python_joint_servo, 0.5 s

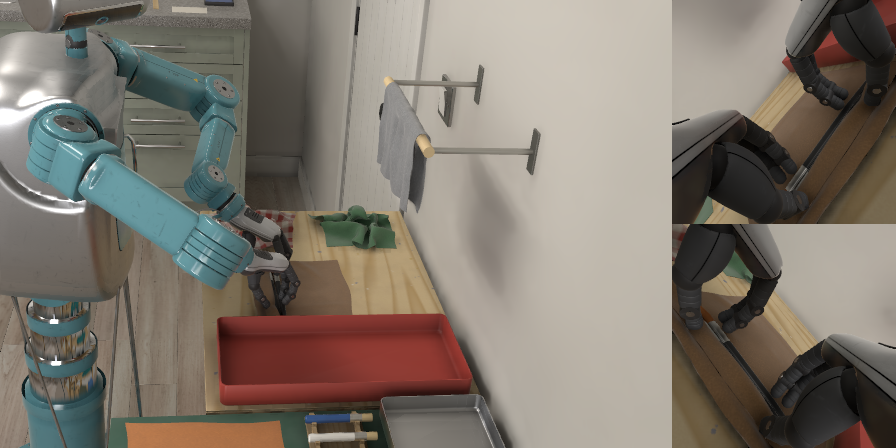R joints 79 39 -116 124 2 -66 98, 429 -95 25, 19 7 -98, 93 32 20, 21, tips 15 29 124, 21 64 125, 4 65 126. L joints 71 25 -107 117 6 -76 94, 426 19 26, 20 -6 -98, -93 29 -21, 20, tips 15 -30 125, 21 -64 125, 4 -64 125. Torso joints 321. Base. Camera 262 -1662 1019, 15 87 -46, 99 -14 8
right.servo_j([1.375, 0.681, -2.028, 2.156, 0.043, -1.144, 1.705])
right.gripper.move(0.021)
right.move_thumb(0.015, 0.029, 0.124)
right.move_index(0.021, 0.064, 0.125)
right.move_middle(0.004, 0.065, 0.126)
left.servo_j([1.246, 0.442, -1.868, 2.049, 0.103, -1.328, 1.641])
left.gripper.move(0.020)
left.move_thumb(0.015, -0.030, 0.125)
left.move_index(0.021, -0.064, 0.125)
left.move_middle(0.004, -0.064, 0.125)
torso.move(0.321)
base.move(0.000, 0.000, 0.000)

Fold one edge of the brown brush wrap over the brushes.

right.servo_j([1.380, 0.677, -2.017, 2.116, 0.061, -1.106, 1.693])
right.move_index(0.021, 0.065, 0.125)
left.servo_j([1.253, 0.442, -1.856, 2.014, 0.119, -1.292, 1.625])
left.gripper.move(0.021)
left.move_thumb(0.015, -0.028, 0.124)
